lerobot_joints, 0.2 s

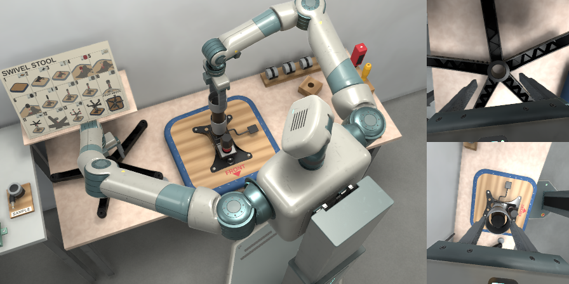R joints 103 21 -99 106 -80 82 4, 551 -31 359, 0 0 -100, -98 19 0, 70. L joints 84 38 -121 60 105 -59 19, 713 419 90, 0 0 -100, 1 -100 0, 122. Torso joints 757. Base. Camera -286 512 1784, 42 -26 -87, -58 -82 -4
{"right_j1.pos": 102.9, "right_j2.pos": 20.8, "right_j3.pos": -99.3, "right_j4.pos": 105.5, "right_j5.pos": -79.8, "right_j6.pos": 82.2, "right_j7.pos": 4.1, "right_grip.pos": 55, "left_j1.pos": 84.4, "left_j2.pos": 38.0, "left_j3.pos": -120.6, "left_j4.pos": 59.6, "left_j5.pos": 104.7, "left_j6.pos": -58.5, "left_j7.pos": 19.1, "left_grip.pos": 95, "t1.pos": 756.6, "forward.pos": 0.0, "left.pos": 0.0, "turn_left.pos": 0.0}

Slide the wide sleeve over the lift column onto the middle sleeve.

{"right_j1.pos": 100.4, "right_j2.pos": 20.6, "right_j3.pos": -101.0, "right_j4.pos": 106.0, "right_j5.pos": -82.9, "right_j6.pos": 80.1, "right_j7.pos": 4.9, "right_grip.pos": 52, "left_j1.pos": 84.4, "left_j2.pos": 38.0, "left_j3.pos": -120.6, "left_j4.pos": 59.5, "left_j5.pos": 104.7, "left_j6.pos": -58.5, "left_j7.pos": 19.1, "left_grip.pos": 95, "t1.pos": 756.7, "forward.pos": 0.1, "left.pos": -0.1, "turn_left.pos": 0.0}
